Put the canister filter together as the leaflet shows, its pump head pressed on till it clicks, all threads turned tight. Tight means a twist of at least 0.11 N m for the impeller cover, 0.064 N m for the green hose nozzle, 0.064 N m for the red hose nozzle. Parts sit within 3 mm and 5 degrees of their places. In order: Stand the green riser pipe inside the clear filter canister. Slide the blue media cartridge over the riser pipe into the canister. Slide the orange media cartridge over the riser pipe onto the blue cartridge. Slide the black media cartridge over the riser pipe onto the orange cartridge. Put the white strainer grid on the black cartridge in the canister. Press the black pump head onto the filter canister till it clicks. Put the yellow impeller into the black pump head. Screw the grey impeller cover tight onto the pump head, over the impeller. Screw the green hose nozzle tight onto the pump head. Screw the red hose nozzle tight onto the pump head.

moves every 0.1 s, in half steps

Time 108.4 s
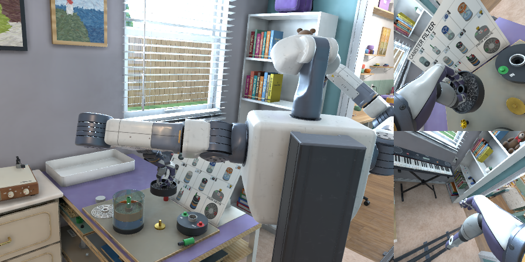C515 R627549587500600500504500600096t515488623i521606624m504606625r487607622l472604602e682547522 L477631551490599510431500428021t515472624i524436625m506434625r490460559l479461554e436554459

L449400451e506460417
L433436436
L417476422r500499499l500499499
L409504415
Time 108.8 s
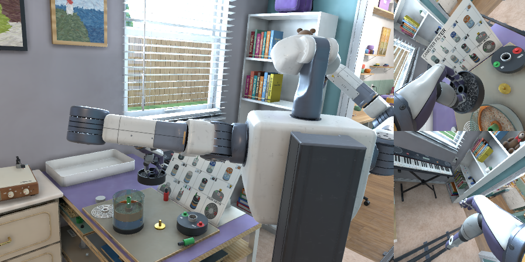C515 R627549587500600500504500600096t515488623i521606624m504606625r487607622l472604602e682547522 L465617538490599510430500428021t515472624i524436625m506434625r490459557l478459552e438546441

L411510419
L426512433r500499499l500499499
L445510449
L469506472
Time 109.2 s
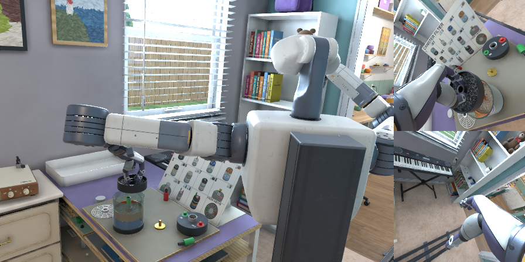C515 R627549587500600500504500600096t515488623i521606624m504606625r487607622l472604602e682547522 L449619525491599510431500428021t515472624i524437625m506434625r490458556l478458551e442543429

hold
hold
hold
L500524500
